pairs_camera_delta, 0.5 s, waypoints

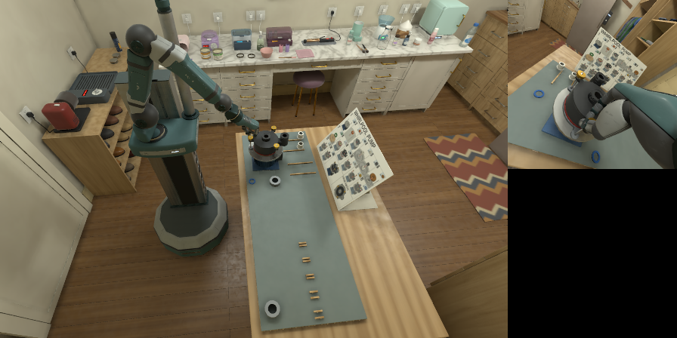R -13 -160 1216, 1 56 83, 99 11 -9, 0, tips 23 38 123, 17 58 124, 7 45 62. Base. Camera 1921, 0 -63 -78

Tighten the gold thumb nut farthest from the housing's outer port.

position x=-3 y=+4 z=-4 rotation rx=+2.7 ry=+2.9 rz=+2.7 thumb thumb_x=-5 thumb_y=+19 thumb_z=-8 index index_x=+3 index_y=-21 index_z=-9 middle middle_x=+0 middle_y=+0 middle_z=+0 | base forward=+0 left=+0 turn_left=+0.0
